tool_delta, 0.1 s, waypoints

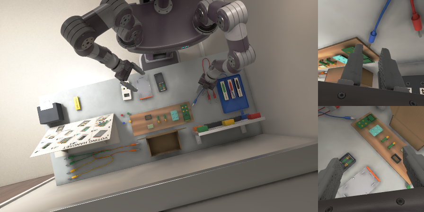R -98 1108 225, 66 63 -41, -35 -23 -91, 94. L 271 1313 200, -26 83 -49, 88 0 -47, 26. Base. Camera 1396, 1 100 9, 100 -1 0

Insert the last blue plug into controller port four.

R500500500 L498505513500500499500 B500500500
